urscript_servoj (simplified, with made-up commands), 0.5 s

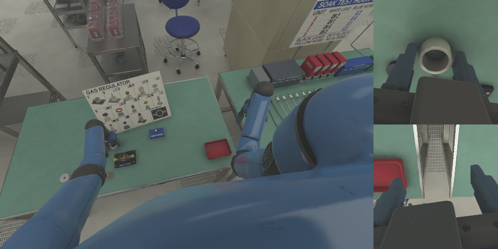R joints 43 11 100 0 -111 -43, 385 -496 177, 0 0 -100, 0 -100 0, 94. L joints 2 32 39 0 -71 -12, 591 236 24, 0 0 -100, -17 -99 0, 54. Torso joints 828. Base. Camera 91 -25 916, 45 -19 -87, -39 -92 0
right: servoj([0.7427, 0.1877, 1.7448, -0.0002, -1.9325, -0.7427])
right: rq_move(0)
left: servoj([0.0397, 0.5576, 0.6874, -0.0011, -1.2464, -0.2125])
left: rq_move(109)
set_torso([0.828])
set_base([0.000, 0.000, 0.0000])

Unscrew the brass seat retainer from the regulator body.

right: servoj([0.7433, 0.1872, 1.7457, 0.0001, -1.9329, -0.7432])
left: servoj([0.0355, 0.4651, 0.9699, -0.0012, -1.4344, -0.4849])
left: rq_move(145)
